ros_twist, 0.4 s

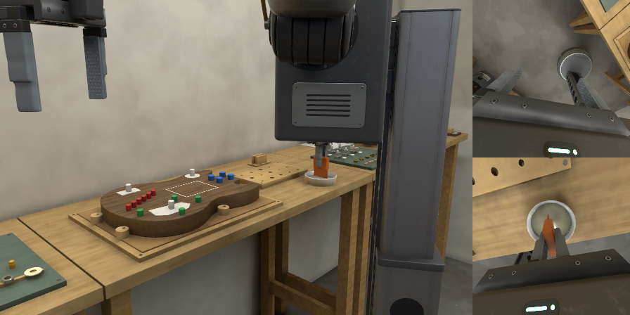R 75 -569 73, 0 0 -100, -53 -85 0, 15. L 321 460 403, 0 0 -100, 0 -100 0, 110. Base. Camera 33 863 443, 23 -94 -24, -97 -23 -1

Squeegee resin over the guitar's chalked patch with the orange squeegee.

right_twist: {linear: {x: 0.000, y: 0.000, z: -0.021}, angular: {x: 0.00, y: 0.00, z: 0.00}}
right_gripper: {position: 0.007}
left_twist: {linear: {x: 0.000, y: 0.000, z: 0.000}, angular: {x: 0.00, y: 0.00, z: 0.00}}
left_gripper: {position: 0.110}
cmd_vel: {linear: {x: 0.000, y: 0.000}, angular: {z: 0.000}}
